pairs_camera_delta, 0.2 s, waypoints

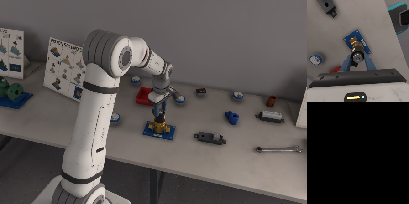R 31 40 1015, -1 75 67, -67 49 -56, 40. Base. Camera 849, 1 -75 -67

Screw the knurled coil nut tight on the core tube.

position x=+0 y=+0 z=+0 grip=-40 | base forward=+0 left=+0 turn_left=+0.0
